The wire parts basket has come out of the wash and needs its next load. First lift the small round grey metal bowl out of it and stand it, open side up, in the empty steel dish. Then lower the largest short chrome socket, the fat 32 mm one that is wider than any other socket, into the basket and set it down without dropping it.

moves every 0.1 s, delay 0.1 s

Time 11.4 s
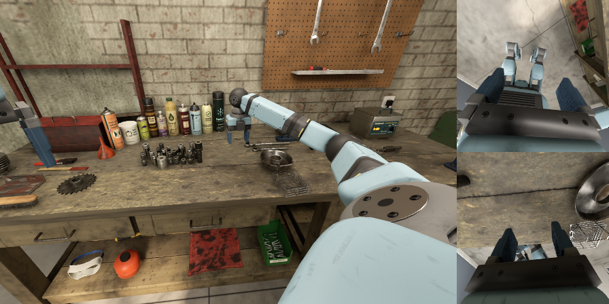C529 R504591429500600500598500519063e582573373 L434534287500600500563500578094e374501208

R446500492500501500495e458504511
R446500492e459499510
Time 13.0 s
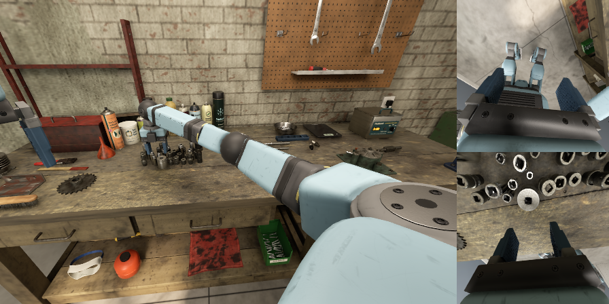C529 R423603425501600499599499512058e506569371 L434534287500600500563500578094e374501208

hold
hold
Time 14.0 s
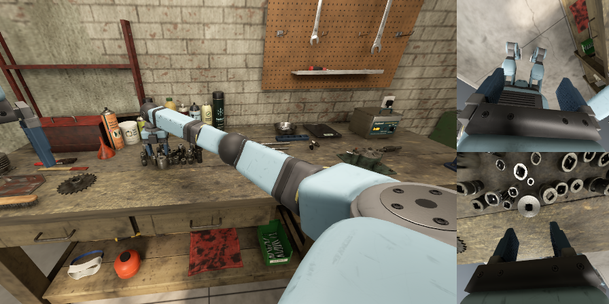C529 R423605427500600500599500512058e505569370 L434534287500600500563500578094e374501208

R499527501
R499529501
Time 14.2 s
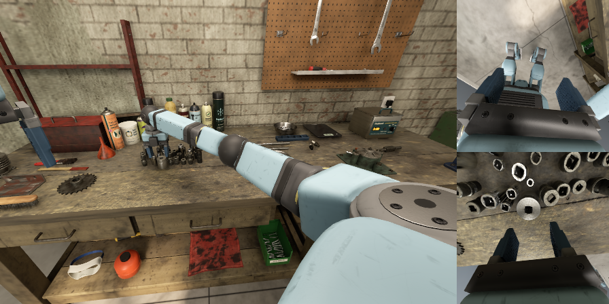C529 R423610427500600500599500512058e504572369 L434534287500600500563500578094e374501208

R499524501
R499516503
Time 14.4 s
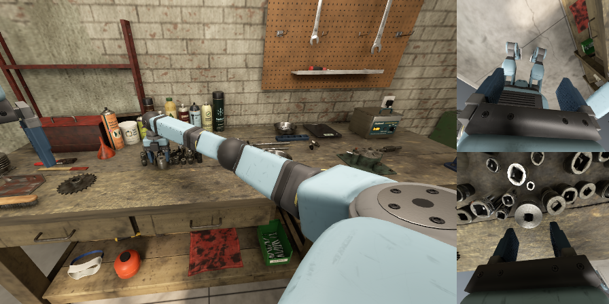C529 R423615427500600500599500512058e504573368 L434534287500600500563500578094e374501208

R499510506
R499506508
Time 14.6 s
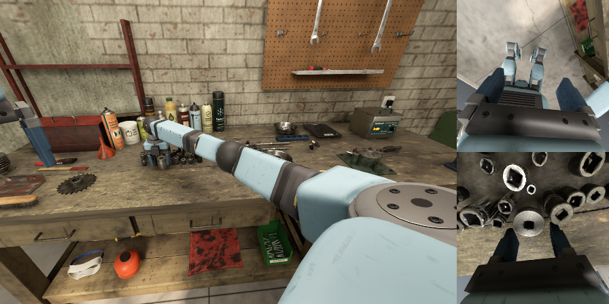C529 R423619428500600500599500512058e502574368 L434534287500600500563500578094e374501208

R499503505
hold
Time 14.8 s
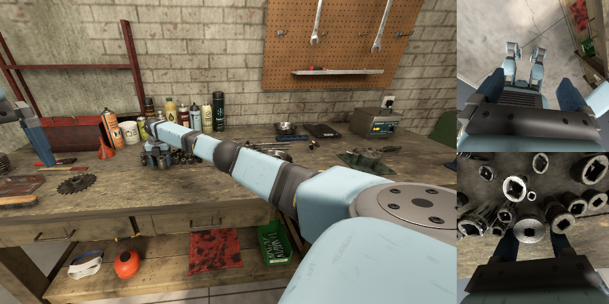C529 R422621430500600500599500512058e499573366 L434534287500600500563500578094e374501208

hold
hold
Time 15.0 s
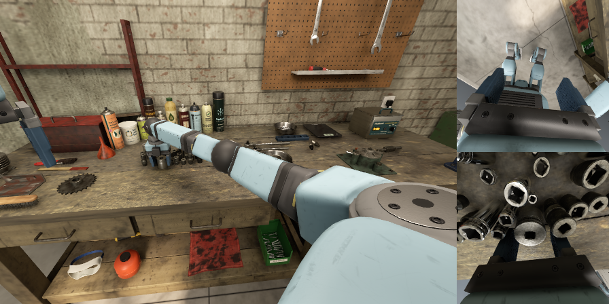C529 R422621430500600500599500512058e500573366 L434534287500600500563500578094e374501208

R500500500500500500493
hold
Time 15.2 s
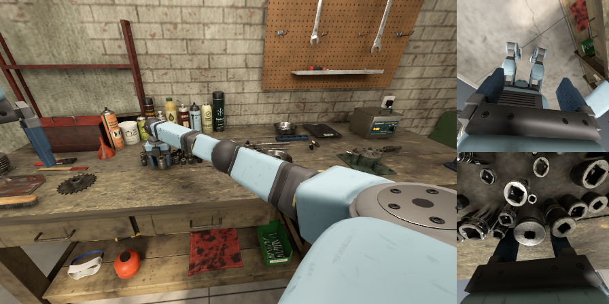C529 R422621430500600500599500512058e499573367 L434534287500600500563500578094e374501208

hold
R500500500500500500493
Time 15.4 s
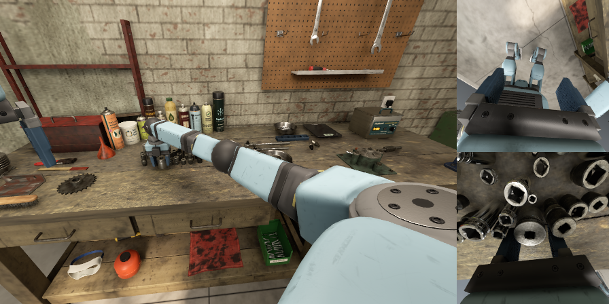C529 R422621430500600500599500512051e500573367 L434534287500600500563500578094e374501208

hold
R500500500500500500493
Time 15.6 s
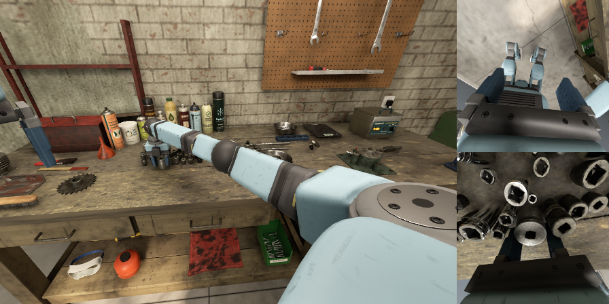C529 R422621430500600500599500512044e499573367 L434534287500600500563500578094e374501208

hold
hold
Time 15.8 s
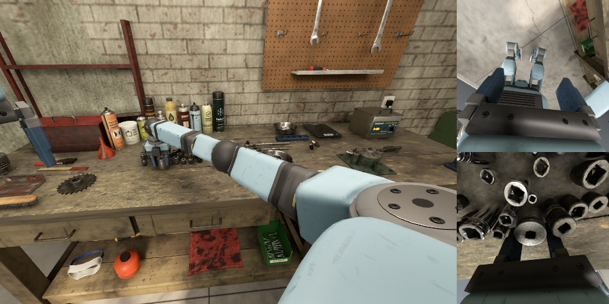C529 R422621430500600500599500512044e499573366 L434534287500600500563500578094e374501208

R500500500500501500504
hold
R500500500500500500500
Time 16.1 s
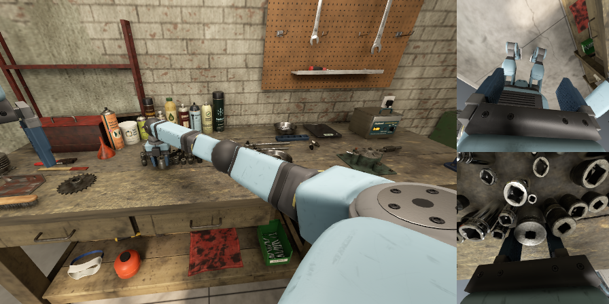C529 R422621430500600500599500511044e500573366 L434534287500600500563500578094e374501208

hold
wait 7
R500490497
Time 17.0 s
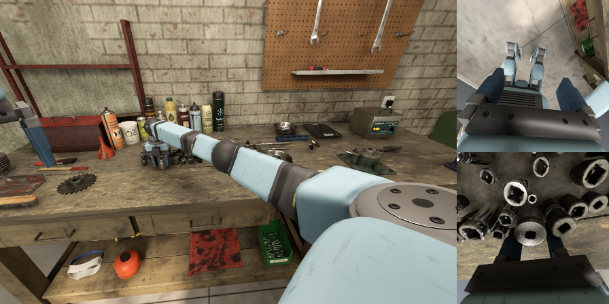C529 R422621430500600500599500512044e499573366 L434534287500600500563500578094e374501208

R500479494e510494507
R501466492
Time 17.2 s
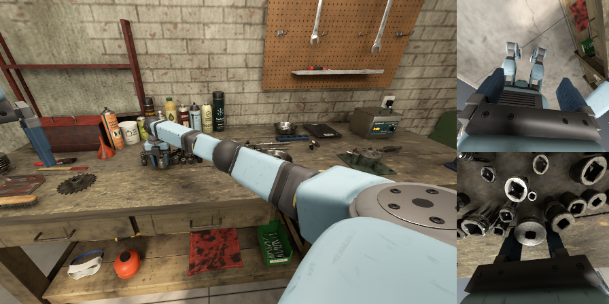C529 R422617429500600500599500512044e502572368 L434534287500600500563500578094e374501208

R502455489
R505450486
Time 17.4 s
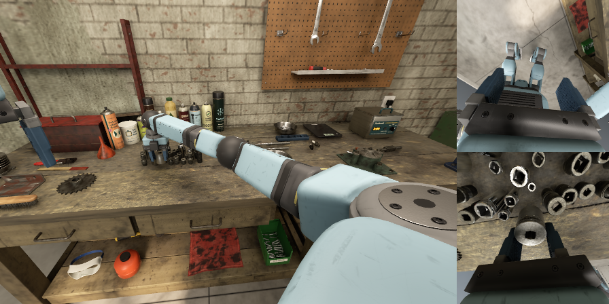C529 R423610427500600500599500512044e503571369 L434534287500600500563500578094e374501208

R511450485
R525458485
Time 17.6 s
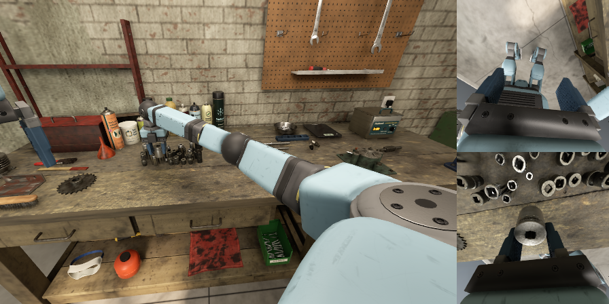C529 R425597423500600500599500512044e509568372 L434534287500600500563500578094e374501208

R538469484e546502515
R548482486e554505514
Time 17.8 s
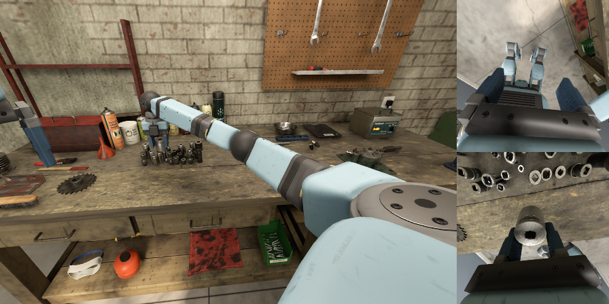C529 R433590420500600500599500512044e519569376 L434534287500600500563500578094e374501208

R552491488e561503511
R554497488e563499509
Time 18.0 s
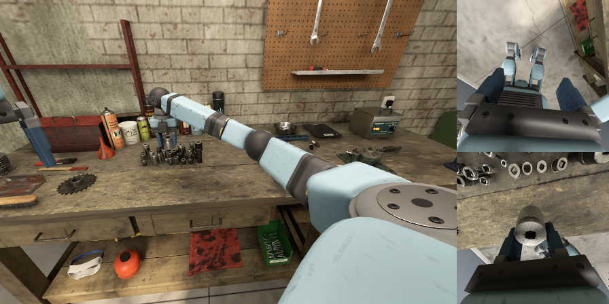C529 R444588417500600500599500512044e532570378 L434534287500600500563500578094e374501208

R555499488e561499505
R555500488e559500501
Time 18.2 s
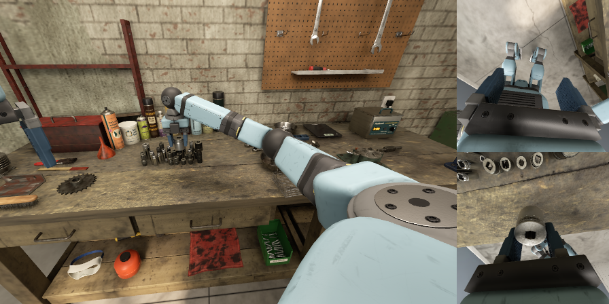C529 R453588415500600500599500512044e539569379 L434534287500600500563500578094e374501208

R554500489
R554500489
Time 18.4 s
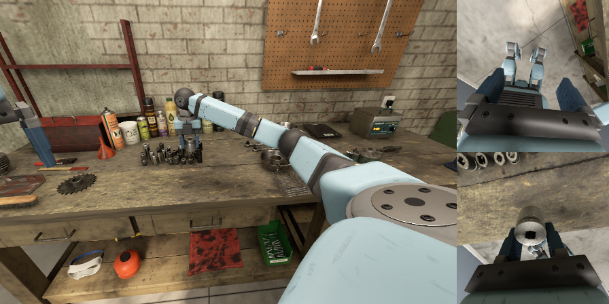C529 R465588412500600500599500512044e552569379 L434534287500600500563500578094e374501208

R554499489
R554499489
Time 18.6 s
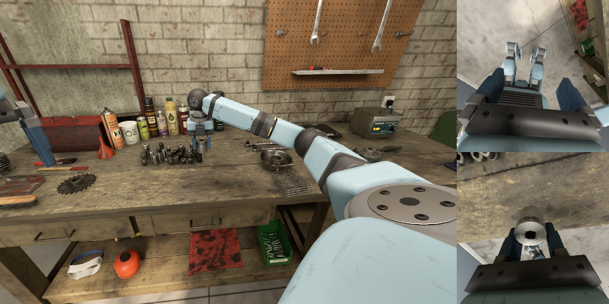C529 R479589409500600500599500512044e571568377 L434534287500600500563500578094e374501208

R554499489
R554499489
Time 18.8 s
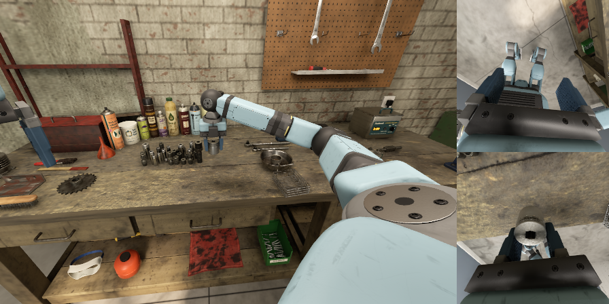C529 R491589407500600500599500512044e583565374 L434534287500600500563500578094e374501208

R554499489
R555499489
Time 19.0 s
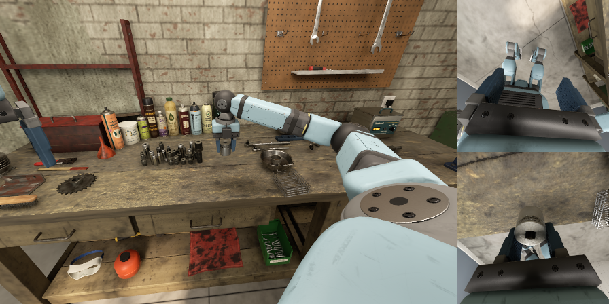C529 R503589404500600500599500512044e595559370 L434534287500600500563500578094e374501208

R555498489
R554498489
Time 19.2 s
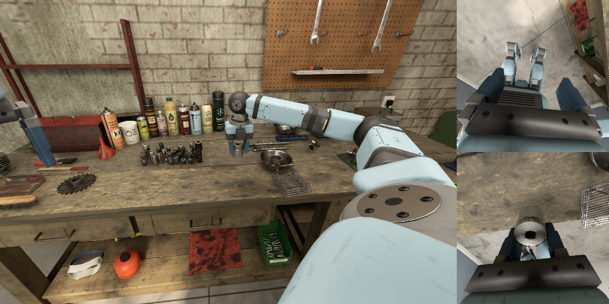C529 R515589402500600500599500512044e607551364 L434534287500600500563500578094e374501208

R553499489
R553499488
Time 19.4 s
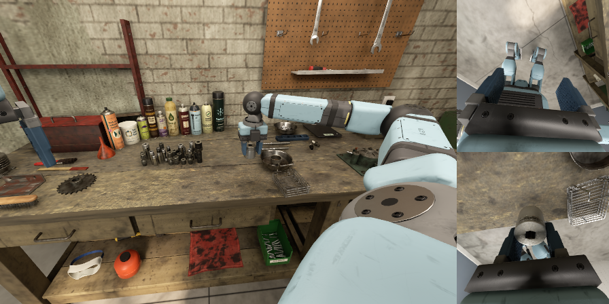C529 R527589400500600500599500512044e616540356 L434534287500600500563500578094e374501208

R554499488
R554499489
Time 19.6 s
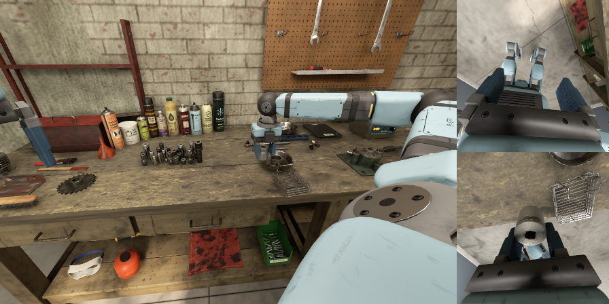C529 R535589397500600500599500512044e621535351 L434534287500600500563500578094e374501208

R552501489e525468459
R549508490e520475463
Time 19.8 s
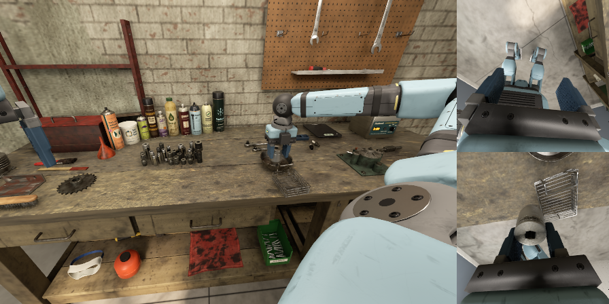C529 R550590395500600500599500512044e630522338 L434534287500600500563500578094e374501208

R543514491
R529517494
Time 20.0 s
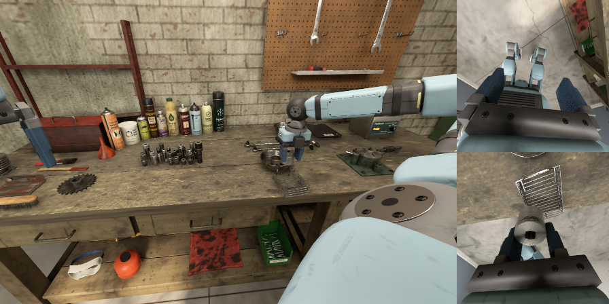C529 R558592393500600500599500512044e631520334 L434534287500600500563500578094e374502208

R514516497
R504510500
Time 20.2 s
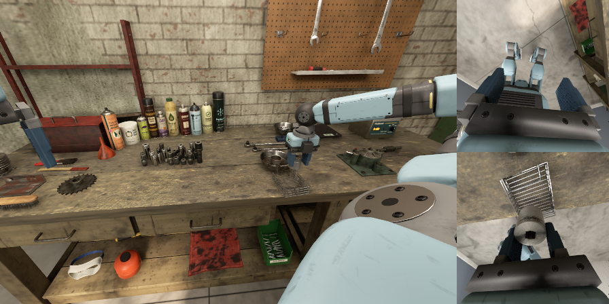C529 R563597392500600500599500512044e633516329 L434534287500600500563500578094e374501208

R501503500
hold
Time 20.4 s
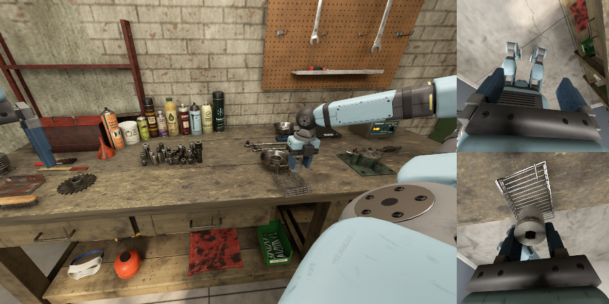C529 R564598392500600500599500512044e633516329 L434534287500600500563500578094e374501208

hold
hold
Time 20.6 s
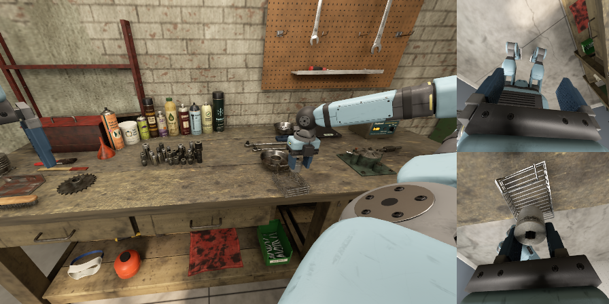C529 R564598392500600500599500512044e633516329 L434534287500600500563500578094e374501208

hold
R499509500
R499521500
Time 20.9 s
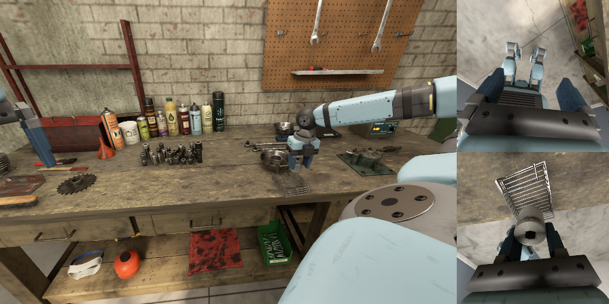C529 R564599392500600500599500512044e633517330 L434534287500600500563500578094e374501208

R500533500
R500538500
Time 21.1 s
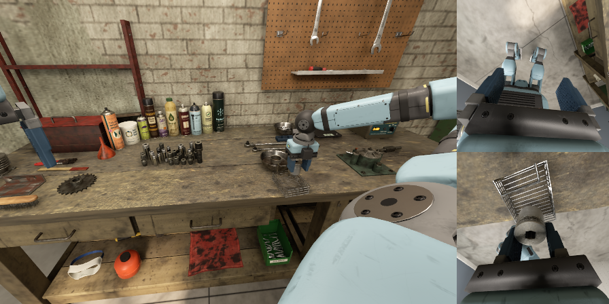C529 R564605392500600500599500512044e632518333 L434534287500600500563500578094e374501208

R500533500
R500524500
